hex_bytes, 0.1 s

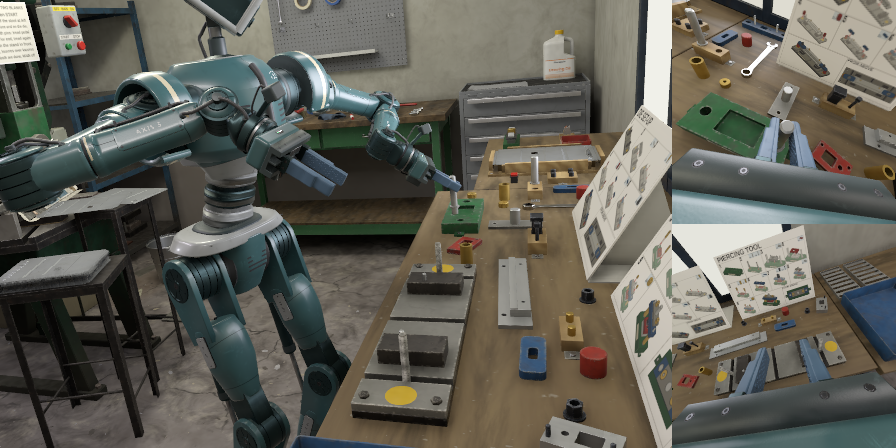R -30 208 857, 78 56 -28, -36 3 -93, 44. L 249 384 1394, 82 58 -5, -6 -1 -100, 15. Base. Camera 502, -4 31 95, 99 12 0

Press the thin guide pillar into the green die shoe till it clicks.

8008008008008008009A87F98087FB800800800FFF800800800
